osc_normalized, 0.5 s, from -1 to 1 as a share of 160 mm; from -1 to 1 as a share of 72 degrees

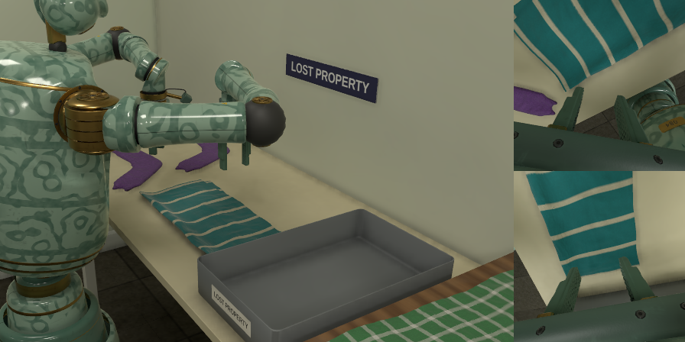R 461 -130 193, -1 -1 -100, 100 0 -1, 53. L 347 83 191, 0 1 -100, -71 -71 -1, 43. Base. Camera -235 -1272 704, 52 77 -37, 83 -55 1

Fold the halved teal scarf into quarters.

[0.421, 0.564, 0.114, 0.004, 0.002, 0.000, -0.12, -0.084, -0.572, 0.112, -0.001, 0.002, 0.536, 0.17, 0.000, 0.000, 0.000]
